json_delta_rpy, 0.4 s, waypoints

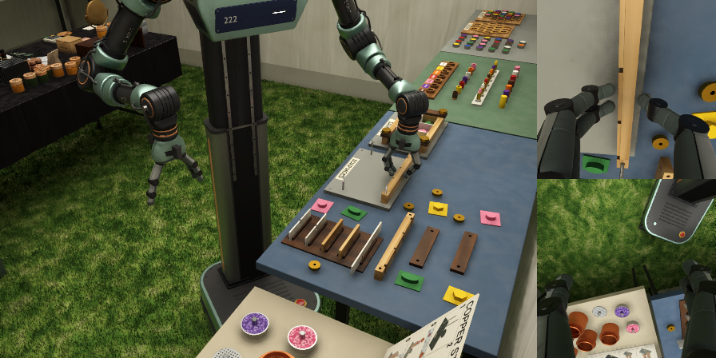R 269 -309 192, 0 0 -100, -38 92 0, 126, tips 0 -75 146, 12 74 147, -12 74 147. L 299 389 52, -4 -2 -100, 82 57 -4, 26, tips 0 22 145, 12 -21 146, -12 -21 146. Base. Camera 1320 -484 881, -77 32 -55, 41 91 -4

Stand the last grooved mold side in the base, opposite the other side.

{"right": {"position": {"x": -0.4, "y": 0.1, "z": 0.2}, "rotation": {"roll": 0.0, "pitch": -0.1, "yaw": 0.0}, "index": {"index_x": 0.0, "index_y": -0.1, "index_z": 0.0}, "middle": {"middle_x": 0.0, "middle_y": -0.1, "middle_z": 0.0}}, "left": {"position": {"x": 35.9, "y": -27.9, "z": 40.6}, "grip": 0.27, "thumb": {"thumb_x": 0.0, "thumb_y": 4.0, "thumb_z": 0.0}, "index": {"index_x": 0.0, "index_y": -3.9, "index_z": 1.0}, "middle": {"middle_x": 0.0, "middle_y": -4.0, "middle_z": 1.0}}}
